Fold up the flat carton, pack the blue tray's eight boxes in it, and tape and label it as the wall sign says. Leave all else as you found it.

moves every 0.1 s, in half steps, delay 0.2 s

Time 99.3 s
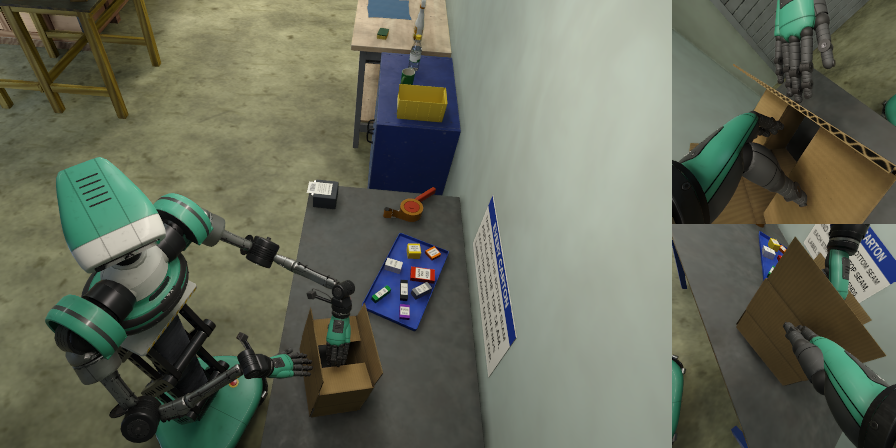C550 R472864399491599495587510548028t555604575i526644597m504651605r483641602l460623585e382836356 L514865426500600500515500599096t514513623i521396625m503396626r487393622l472395602e453826494

R481494503499500502500m500505494 L497496501t502517490i500485492m501480489r500490494l500488490
R471492503m500504495 L497490501t502524484i500482487m500473481r500483488l498485487
R462492502 L497484501t499524478i500482485m500473478r500483487
R459490500 L497480501t499515483m500479480
R461488501499500502500 L497480501t499503496m500488487l499496495
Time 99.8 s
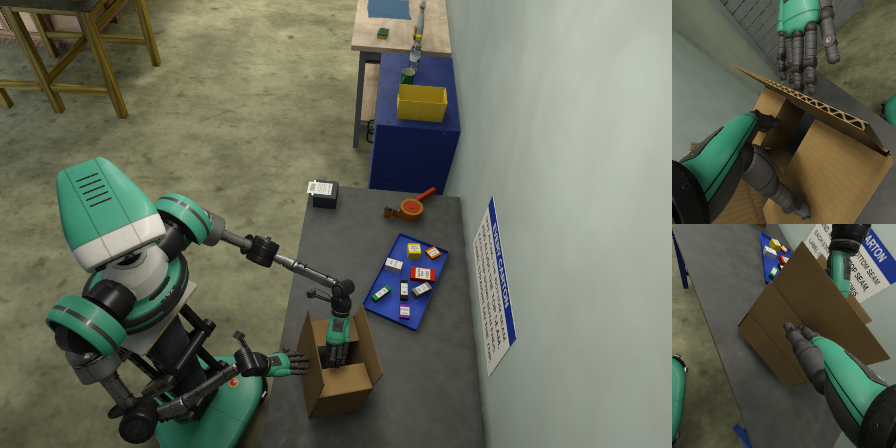C550 R467862400491599494587511548031t555604575i526644597m504656599r483641602l460623585e379837355 L514863426500600500515500599096t516536608i521377614m505370608r487375610l471381590e453826495

R460488503m500500501 L497486501t499500501m499500501r500498498l499496495
R460486503m500498503 L499492502t500499501m499507508
R462482503501500503500m500497504 L499496502t500499501m499510511
R464472502m500498502 Lm500507507
R466460503m500499501 Li500498499m500507506
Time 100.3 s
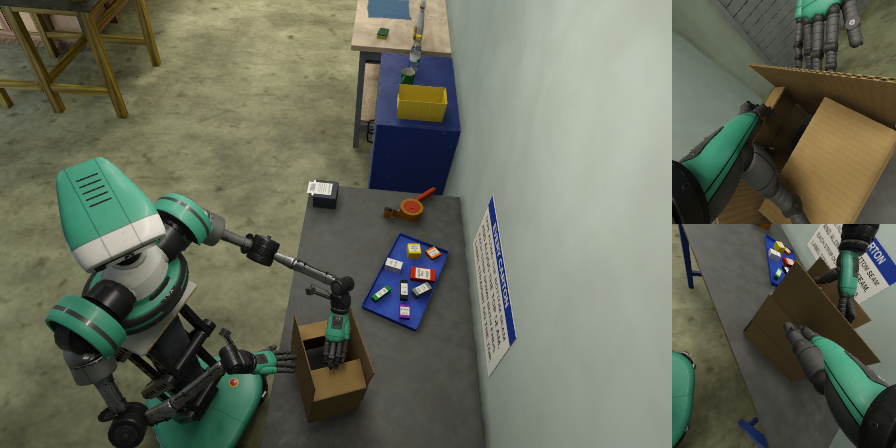C550 R456858400490599494587512548030t555604575i526644597m505655601r483641602l460623585e373838352 L513860427500600500515500599096t515537606i521372608m504364603r488369604l470377585e453825496

R469456502 Li500496498m500507505
R476462501 Lm500507505
R483474499499500502500 Li499495497m500508505
R491486501 Li499494496
Li499493495m500509505
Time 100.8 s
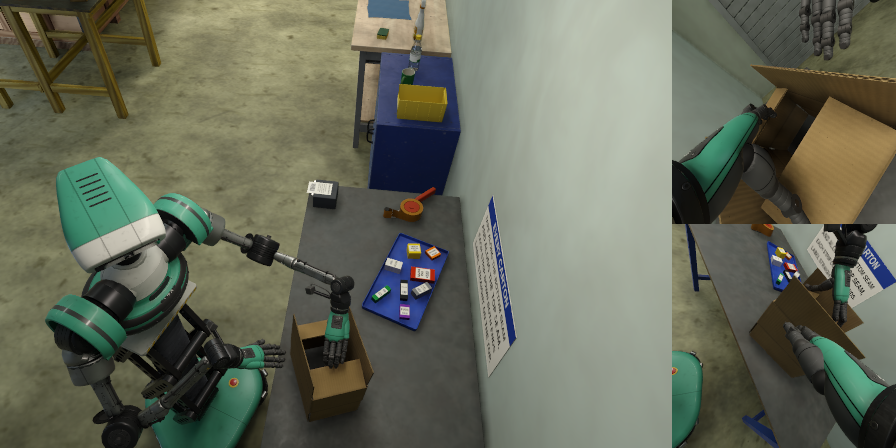C550 R450850400490599494587512548030t555604575i526644597m505654602r483641602l460623585e372837350 L513860427500600500515500599096t515536606i522373609m504366606r487369604l470376585e453825496

Lm500509505
Li499492494m500510505
Li498492493
Li498491493m501511505
R503500499 Li499495496
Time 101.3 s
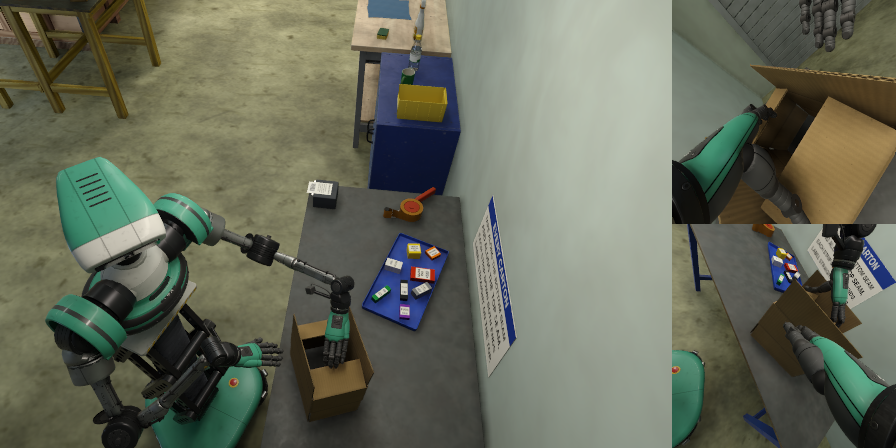C550 R449849401489599494587512548030t555604575i526644597m505654602r483641602l460623585e372837349 L513860427500600499515500599096t515536606i521370607m504370609r487369604l469376585e453825496

Li501503502m500502501
Li501505504m499500500
Lm499499499
Lm500497499
Lm500497498
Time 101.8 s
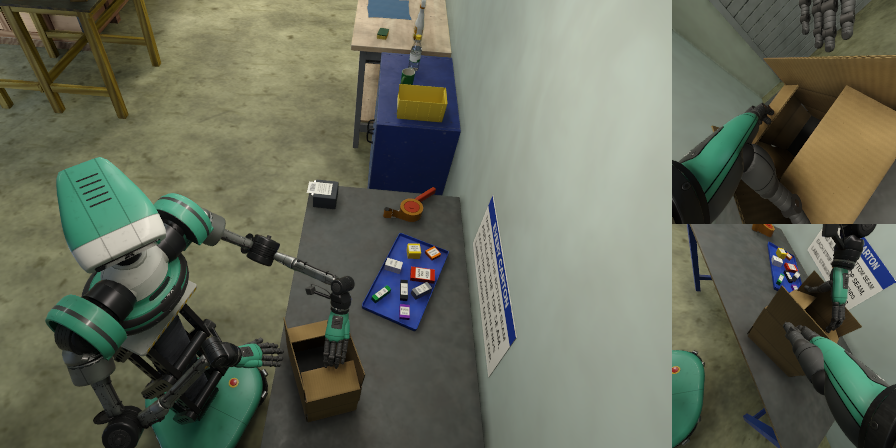C550 R449849400489599494587512548030t555604575i526644597m505654602r483641602l460623585e372837349 L513860427500600500515500599096t515536606i521370606m504376611r487369604l469376585e453825496

Lm500496498
L500500500m500496498
hold
Lm500497499
R498498499 L500494500500498500500
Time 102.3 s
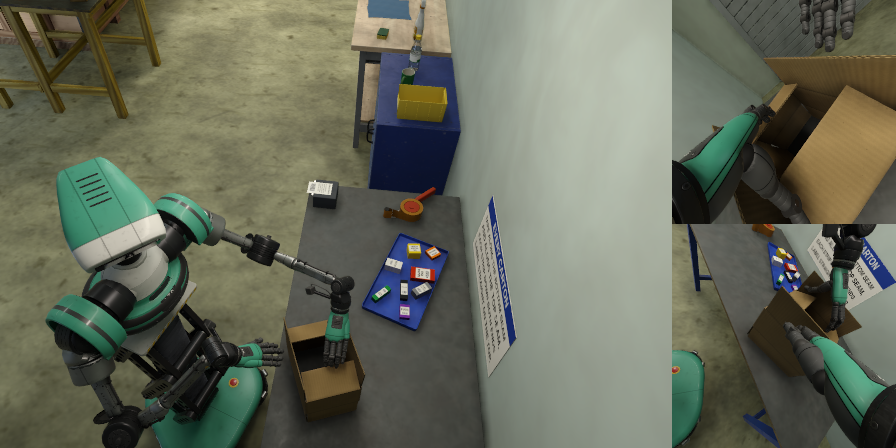C550 R449849400489599494587512548030t555604575i526644597m505654602r483641602l460623585e372837350 L513860427500600500515500599096t515536606i521370607m504371609r487369604l469376585e453825496

R491498496 L498478499502492501500m500498499
R481500494500502500500 L497470497504482500500
R469500491 L497474486504472500500m500501500
R465500490500504500500 L495486476506466500500
R472500490 L494496467506462500500
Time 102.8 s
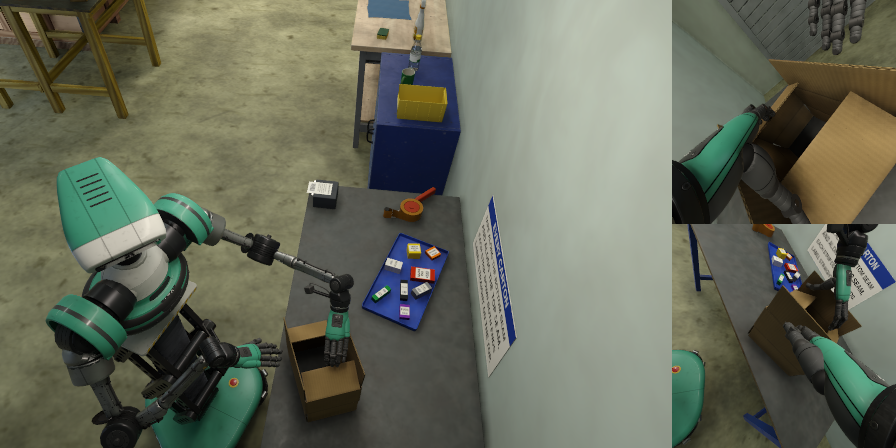C550 R447849400489599494587512547030t555604575i526644597m505654602r483641602l460623585e369837348 L513856426500600502506498600096t515536606i521370607m504368608r487369604l469376585e453826497

R481500494 L498504464506462500500
L498508464506462500500
R498500499 L498512469506468500500
L498518480504478500500
L499524487502490501500
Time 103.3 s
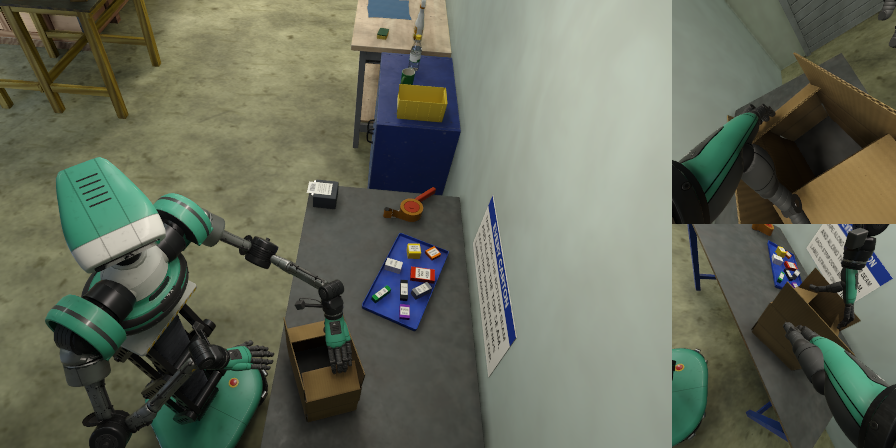C550 R442849398489599494588512546030t555604575i526644597m505654602r483641602l460623585e365837347 L512856418498600507474493596096t515536606i521370607m504370608r487369604l469376585e451828493

L499528493502500501500
L500524494502506501500
L500516496500514500500
L500512496500520500500
L500510496500524500500
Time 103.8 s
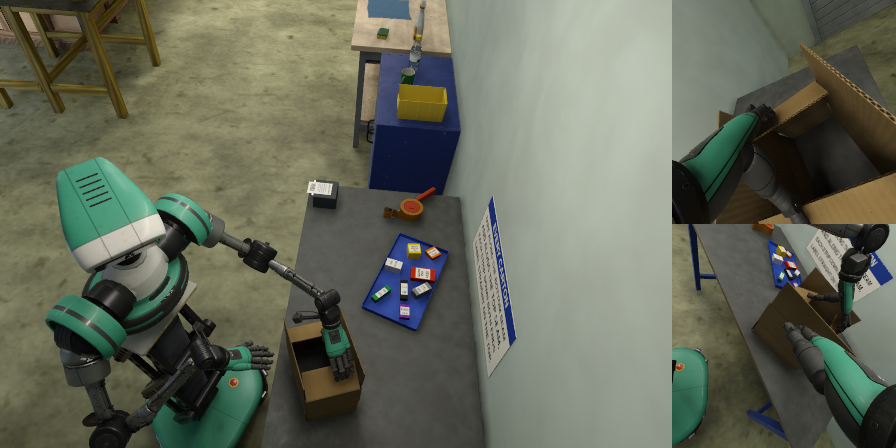C550 R441849398489599494588512546030t555604575i526644597m505654602r483641602l460623585e365837346 L512862415497600509470491595096t515537606i521370607m503370608r487369604l469376585e451828491

L500508496500524500500m502500501
L496508494500524500500
L496508494502524501500
L496506494502526501500
L496504494500524500500t498499501
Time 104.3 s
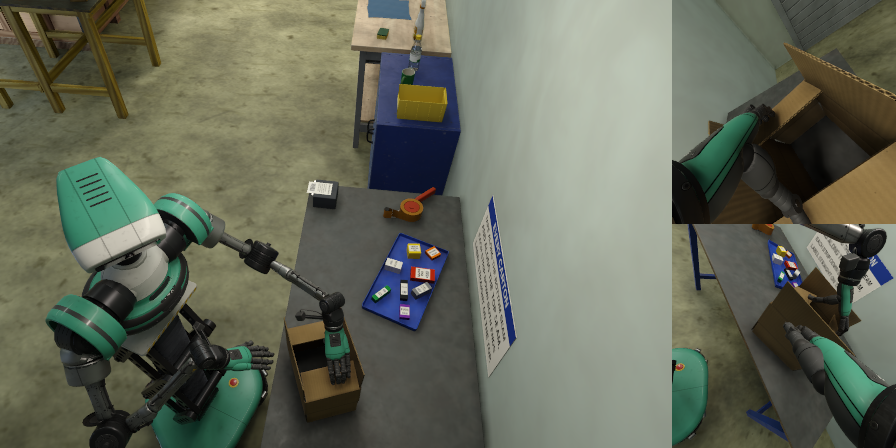C550 R442849398489599494588512546030t555604575i526644597m505654602r483641602l460623585e365837347 L512864414499600509488491599096t516537606i520370607m503370608r487369604l469376585e452826488

L497506497500520500500i502501501m502500501
L496504498502514501500
hold
L498502499m502500500
hold
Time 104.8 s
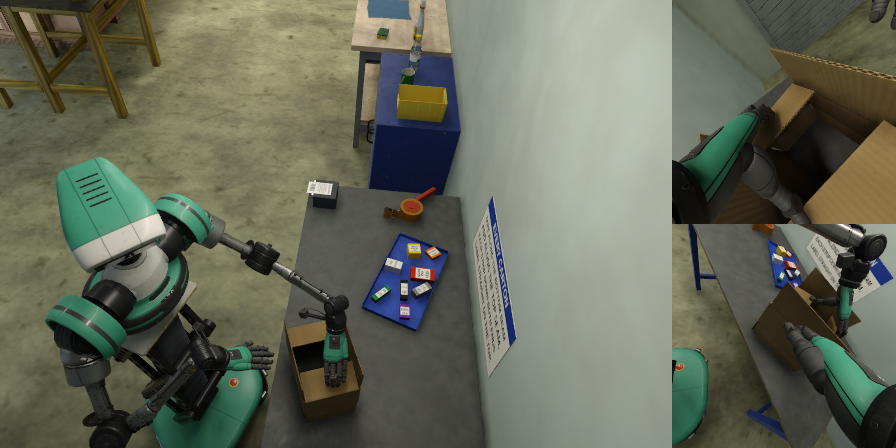C550 R442849398489599494588512546030t555604575i526644597m505654602r483641602l460623585e365837347 L512864413500600509503491600096t516536606i520370607m504369609r487369604l469376585e454824486

Li503501501
R503504493 Lt498499500i503501500
R513512475500494500500 L496498498m502501500
R524524454500488500500 L494494498
R536536430500480500500 L494490500
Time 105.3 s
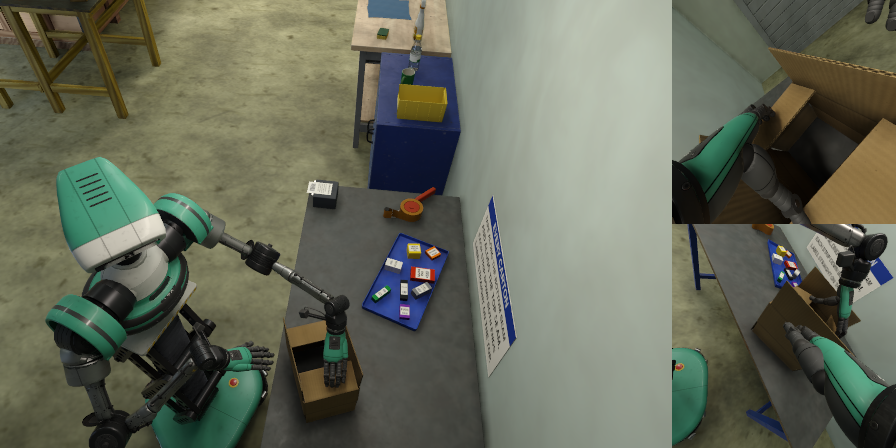C550 R443850395489599494587513549030t555604575i526644597m505654602r483641602l460623585e364836346 L512864413500600509503491600096t515536606i522370607m505370608r487369604l469376585e454824486

R545544413500476500500 L494486500
R550548406500474500500 L494484500t499500501i500501501
R550548406500474500500 L494484498m499500500
R549548408498472499500 L496484500t501500500i499500501m498500500
R549546408499472497500 L496484500
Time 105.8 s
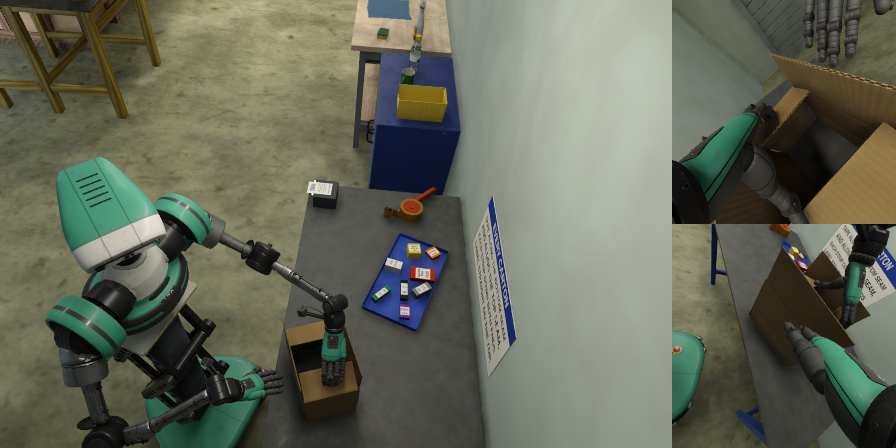C550 R455862373490599492574513566030t555604575i526644597m505654602r483641602l460623585e364832341 L510861413500600510504490599096t513536607i522371607m505370608r487369604l469376585e454824487

R549548408499474497500 L494484498i499499500
R550548406498474499500 L494484498t501500500
R550548406498474499500 L494484500
R553548416498474499500 L496486500
R561550441498478499500 L496490498
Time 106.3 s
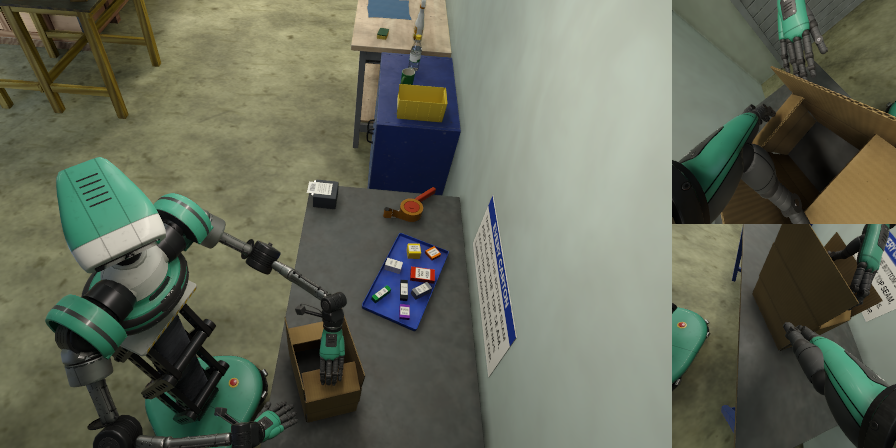C550 R468874349492599490556512582030t555604575i526644597m505654602r483641602l460623585e376827341 L509857413500600510504490599096t515536606i521370607m504370608r487369604l469376585e454824487

R569548470498480499500 L498494499
R564540497498486499500
R556534511498490499500 L499498502
R548528514498492499500
R528516510
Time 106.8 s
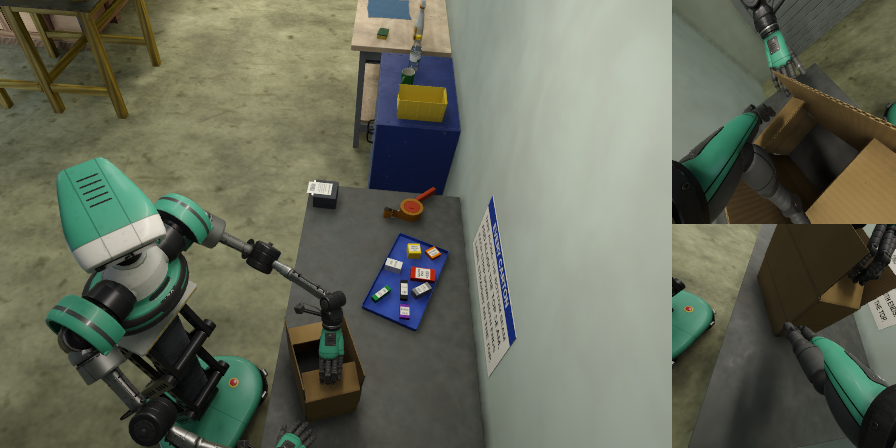C550 R483885346494599490544512589030t555604575i526644597m505654602r483641602l460623585e400816352 L508856412500600510504490599096t515536606i521370607m504370608r487369604l469376585e454824487

R508506506498498499500
hold
hold
hold
hold
